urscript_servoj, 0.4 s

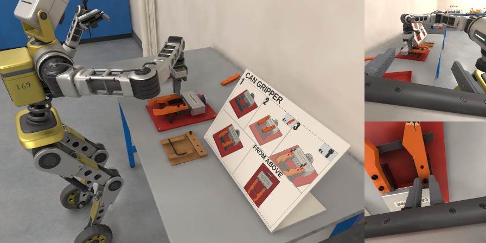R joints 97 49 -91 93 -86 93 -126, 479 -246 81, 0 0 -100, 16 99 0, 15. L joints 19 42 27 120 132 -88 134, 316 222 273, 8 -99 -7, -96 -6 -26, 110. Torso joints 353. Base. Camera -14 -1098 657, 42 68 -60, 85 -52 0
servoj([1.6852, 0.8510, -1.5934, 1.6279, -1.4943, 1.6302, -2.2004]) # right
rq_move(221) # right
servoj([0.3292, 0.7364, 0.4648, 2.0996, 2.3109, -1.5355, 2.3345]) # left
rq_move(0) # left
set_torso([0.353])
set_base([0.000, 0.000, 0.0000])

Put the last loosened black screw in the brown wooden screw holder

servoj([1.7020, 0.8486, -1.6154, 1.6247, -1.4821, 1.6230, -1.2364]) # right
servoj([0.3309, 0.7375, 0.4644, 2.0992, 2.3116, -1.5349, 2.3357]) # left
set_base([0.000, 0.000, -0.0004])
